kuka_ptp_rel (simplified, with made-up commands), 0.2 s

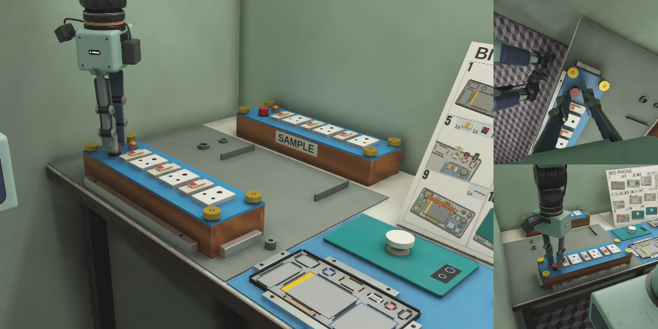R joints -52 29 -29 130 33 27 48, 358 161 889, 1 1 -100, 78 62 1, 27. Torso joints 392. Base. Camera -69 -619 1200, 64 67 -38, 73 -68 2

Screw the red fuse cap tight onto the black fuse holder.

PTP_REL {A1 -0.60, A2 -0.62, A3 -0.73, A4 -0.03, A5 -0.68, A6 0.66, A7 0.58}
